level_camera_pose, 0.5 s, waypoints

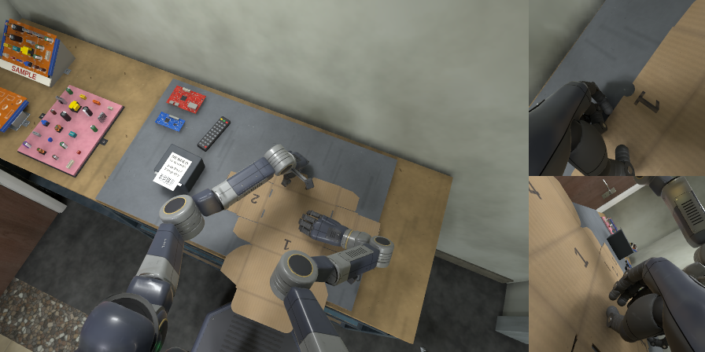R 142 1061 258, -38 80 47, -87 -48 13, 9, tips 17 41 120, 21 65 125, 4 65 125, -12 65 122, -28 67 109. L 101 1074 434, -13 98 -16, -66 -21 -72, 29, tips 16 -18 107, 15 -80 108, 6 -44 74, -10 -40 66, -22 -39 60. Base. Camera 1949, 0 93 38, 100 0 0
R535765315462580547413452513009t500500500i500500500m500500500r500500500l500500500 L525768358487598484434479428029t500500500i500500500m500500500r500500500l500500500 B500500500

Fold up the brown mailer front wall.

R536769314464581546413453514057t508453504 L525764356480592466436462434015i502513498
